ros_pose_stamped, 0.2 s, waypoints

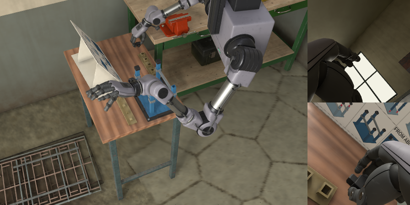R 353 -561 94, -2 -11 -99, 96 28 -5, 24, tips 18 36 122, 24 81 123, 5 69 127, -11 40 60, -27 37 54. L 627 257 530, 83 35 -43, -44 -4 -90, 96, tips 15 12 123, 26 -105 124, 5 -106 125, -16 -106 122, -40 -102 103. Base. Camera 584 1163 1569, -12 -63 -76, -98 18 1
right_pose: {position: {x: 0.3529, y: -0.5615, z: 0.0942}, orientation: {x: 0.597, y: 0.800, z: -0.049, w: 0.025}}
right_gripper: {position: 0.0238}
right_thumb: {thumb_x: 0.0183, thumb_y: 0.0361, thumb_z: 0.1224}
right_index: {index_x: 0.0236, index_y: 0.0807, index_z: 0.1234}
right_middle: {middle_x: 0.0050, middle_y: 0.0691, middle_z: 0.1266}
right_ring: {ring_x: -0.0114, ring_y: 0.0403, ring_z: 0.0604}
right_little: {little_x: -0.0271, little_y: 0.0374, little_z: 0.0542}
left_pose: {position: {x: 0.6265, y: 0.2567, z: 0.5303}, orientation: {x: -0.669, y: 0.516, z: -0.265, w: 0.465}}
left_gripper: {position: 0.0960}
left_thumb: {thumb_x: 0.0150, thumb_y: 0.0120, thumb_z: 0.1231}
left_index: {index_x: 0.0259, index_y: -0.1054, index_z: 0.1244}
left_middle: {middle_x: 0.0050, middle_y: -0.1062, middle_z: 0.1253}
left_ring: {ring_x: -0.0161, ring_y: -0.1063, ring_z: 0.1217}
left_little: {little_x: -0.0397, little_y: -0.1020, little_z: 0.1032}
base: {forward: 0.0000, left: 0.0000, turn_left: 0.000}

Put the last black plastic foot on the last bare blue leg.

right_pose: {position: {x: 0.3604, y: -0.5422, z: 0.1207}, orientation: {x: 0.580, y: 0.804, z: -0.099, w: 0.082}}
right_gripper: {position: 0.0086}
right_thumb: {thumb_x: 0.0167, thumb_y: 0.0576, thumb_z: 0.1129}
right_index: {index_x: 0.0239, index_y: 0.0809, index_z: 0.1234}
right_middle: {middle_x: 0.0050, middle_y: 0.0467, middle_z: 0.1171}
right_ring: {ring_x: -0.0114, ring_y: 0.0403, ring_z: 0.0603}
left_pose: {position: {x: 0.6267, y: 0.2570, z: 0.5306}, orientation: {x: -0.669, y: 0.516, z: -0.265, w: 0.465}}
base: {forward: -0.0002, left: 0.0001, turn_left: 0.000}
